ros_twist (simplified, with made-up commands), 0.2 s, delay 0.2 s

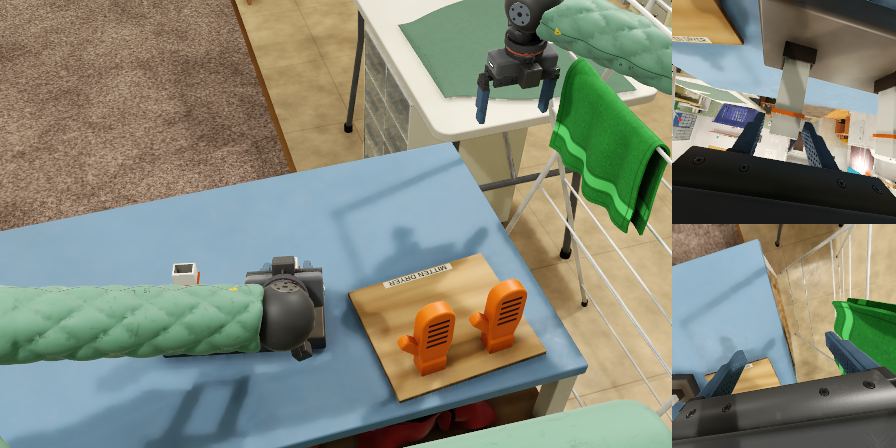R 852 -371 219, 0 0 -100, 0 -100 0, 110. L 655 89 146, 83 -17 -54, 20 98 -1, 52. Camera -79 183 1010, 68 -16 -72, -25 -97 -2

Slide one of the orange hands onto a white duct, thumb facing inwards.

right_twist: {linear: {x: 0.000, y: 0.000, z: 0.000}, angular: {x: 0.00, y: 0.00, z: 0.00}}
right_gripper: {position: 0.110}
left_twist: {linear: {x: -0.031, y: -0.072, z: 0.142}, angular: {x: 0.00, y: 0.24, z: 0.06}}
left_gripper: {position: 0.052}
